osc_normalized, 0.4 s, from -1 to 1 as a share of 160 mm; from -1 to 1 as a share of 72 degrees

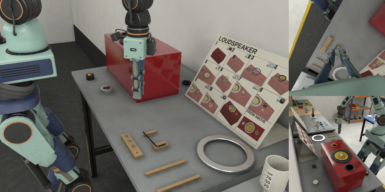R 321 -296 171, 0 0 -100, 66 75 0, 17. Base. Camera 16 -979 549, 38 80 -47, 90 -43 0

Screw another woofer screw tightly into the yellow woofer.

[-0.222, -0.337, -0.368, 0.006, 0.004, 0.318, 0.75, 0.000, 0.000, 0.000]
